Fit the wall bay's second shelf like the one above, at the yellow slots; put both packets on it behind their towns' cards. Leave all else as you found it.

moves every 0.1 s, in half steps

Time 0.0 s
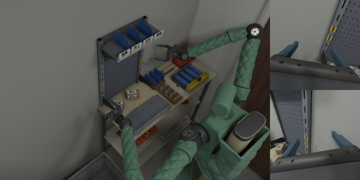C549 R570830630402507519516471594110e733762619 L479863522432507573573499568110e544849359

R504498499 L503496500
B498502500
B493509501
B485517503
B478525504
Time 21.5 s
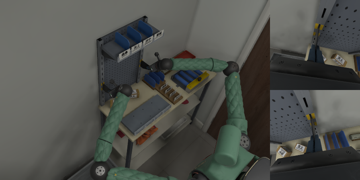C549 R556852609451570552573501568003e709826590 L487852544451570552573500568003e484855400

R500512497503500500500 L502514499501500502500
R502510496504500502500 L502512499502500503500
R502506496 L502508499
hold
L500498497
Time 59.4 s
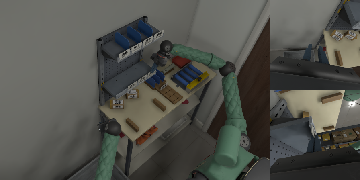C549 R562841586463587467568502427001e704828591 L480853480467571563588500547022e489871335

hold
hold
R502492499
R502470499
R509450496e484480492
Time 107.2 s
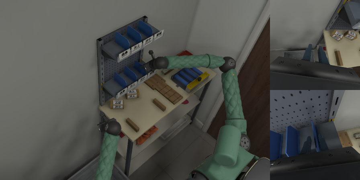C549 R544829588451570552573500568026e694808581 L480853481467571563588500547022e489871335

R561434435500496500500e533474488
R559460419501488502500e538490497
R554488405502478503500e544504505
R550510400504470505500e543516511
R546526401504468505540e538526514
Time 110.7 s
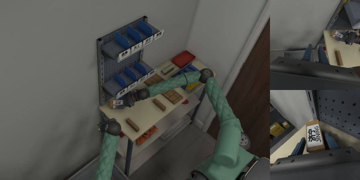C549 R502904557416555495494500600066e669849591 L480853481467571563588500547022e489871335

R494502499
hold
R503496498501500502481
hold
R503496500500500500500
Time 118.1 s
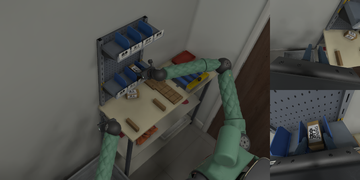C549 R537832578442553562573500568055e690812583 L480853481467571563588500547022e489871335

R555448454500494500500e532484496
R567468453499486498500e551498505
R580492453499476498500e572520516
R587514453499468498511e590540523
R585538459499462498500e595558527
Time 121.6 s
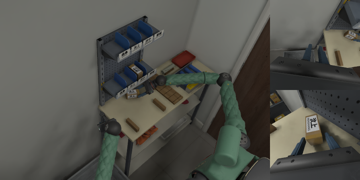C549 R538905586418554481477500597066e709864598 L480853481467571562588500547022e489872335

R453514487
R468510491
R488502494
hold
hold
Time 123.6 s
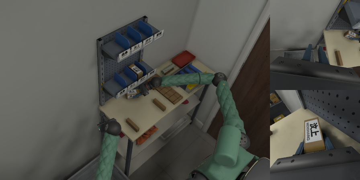C549 R531907584418554481477500597048e702865598 L480853481467571562588500547022e489872335

hold
R512480483
R524462462
R535456434
R544460412e519454496
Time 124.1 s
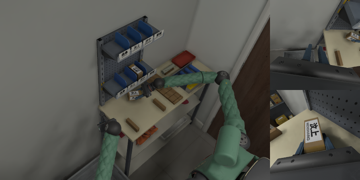C549 R536901574418554481477500597048e706859597 L480853480467571563588500547022e489872335

R547464403e519456496
R549464401e516464495
R550466400e514470495
R549466401e508474494
R546460401500502500500
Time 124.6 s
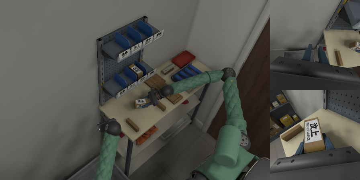C549 R548892547418554481478500597048e712848596 L480853481467571562588500547022e489871335

R542450406500508500500
R527428430500522500500
R510406453500536500500e468460494
R493394478498546501500e450442487
R485388494498552501500e438430481
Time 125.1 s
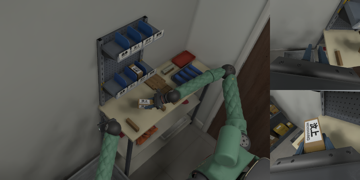C549 R550870534416554506507500600048e708838593 L480853480467571562588500547022e489872335

R484388499500552500500e434422475
R487384500501554502500e428412467
R488384501501554502500e426408458
R488384501500554500500e425404449
R485386504500554500500e423406443
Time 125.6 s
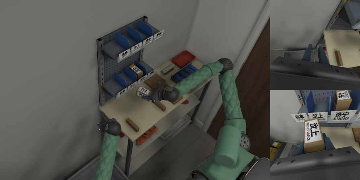C549 R547843534427554542549500587048e691813583 L480853481467571562588500547022e489872335

R478394514501552502500e424418442
R459420538501540502500e431448454
R439454563500524500500e439484475
R428480581500512500500e447512492
R423496585e448526501
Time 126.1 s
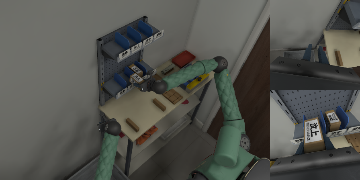C549 R531826548443553562573500568048e676801574 L480853481467571562588500547022e489871336

R425502583e451530504
R427504579e451530504
R439516565e454534505
R455532551e462536506
R474546529
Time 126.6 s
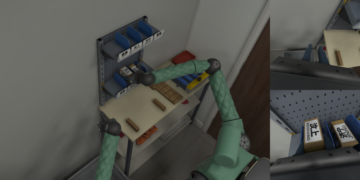C549 R515831566443553562573500568048e666808575 L480853480467571562588500547022e489871335

R492546513
R502530503
R504508499
hold
hold
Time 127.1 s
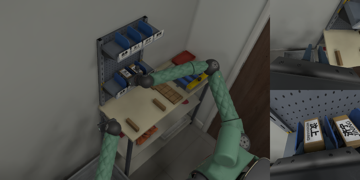C549 R514836566442553562573500568048e665811576 L480853480467571563588500547022e489871335

hold
hold
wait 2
R503506500
R502516503
R502520503
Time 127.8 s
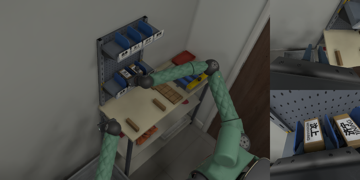C549 R514839567442553562573500568048e665813577 L480853480467571563588500547022e489871335

R502518503
R503510500
hold
hold
hold
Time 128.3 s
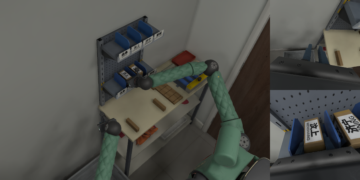C549 R514842567442553562573500568048e665814578 L480853480467571563588500547022e489871335

hold
R503496500500500500508
hold
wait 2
R506494498
R518476484e498490494
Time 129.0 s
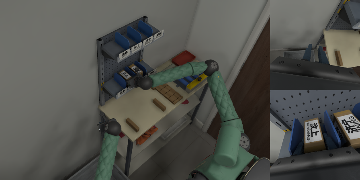C549 R514841567442553562573500568056e665814578 L480853481467571562588500547022e489871335

R533456470e504476489
R543440461
R548436454
R553438448
R557442443e518468487
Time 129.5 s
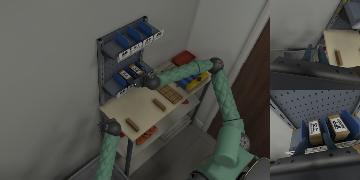C549 R525827556442553562573500568056e671805575 L480853480467571563588500547022e489871335

R555454447e516472488
R550466453e510480490
R531484472e501492494
hold
hold
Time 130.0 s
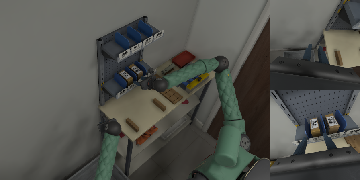C549 R534820546442553562573500568056e676799573 L480853480467571563588500547022e489871335

hold
R504496499
hold
hold
hold
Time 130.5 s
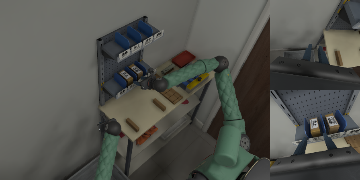C549 R534820546442553562573500568056e676799573 L480853480467571563588500547022e489871335

hold
hold
hold
hold
hold
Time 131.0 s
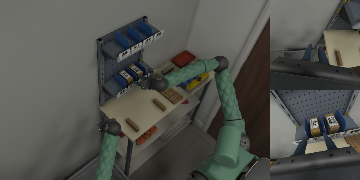C549 R534821546442553562573500568056e676800573 L480853481467571562588500547022e489871335

hold
hold
hold
hold
hold
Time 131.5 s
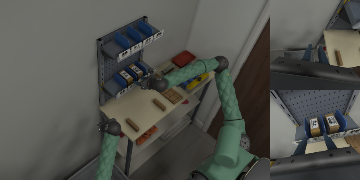C549 R534820546442553562573500568056e676800573 L480853481467571562588500547022e489871335

done
